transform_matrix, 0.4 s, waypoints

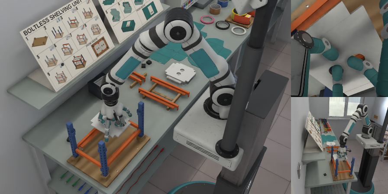R 470 232 170, -1 -2 -100, 100 1 -1, 21, tips 0 -16 129, 90 -29 145, 15 13 132, -15 13 132, -89 -29 145. Base. Camera -273 1051 1417, 41 -59 -70, -82 -57 1
matrix: -0.013 1.000 -0.006 0.470 1.000 0.013 -0.025 0.232 -0.025 -0.007 -1.000 0.170; gripper: 0.021; thumb: 0.000 -0.016 0.129; index: 0.090 -0.029 0.145; middle: 0.015 0.013 0.132; ring: -0.015 0.013 0.132; little: -0.089 -0.029 0.145
base: 0.000 0.000 0.000

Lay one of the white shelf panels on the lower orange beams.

matrix: -0.005 1.000 -0.011 0.463 1.000 0.005 0.000 0.206 0.000 -0.011 -1.000 0.120; gripper: 0.007; index: 0.089 -0.029 0.145; middle: 0.008 0.012 0.129; ring: -0.009 0.012 0.129
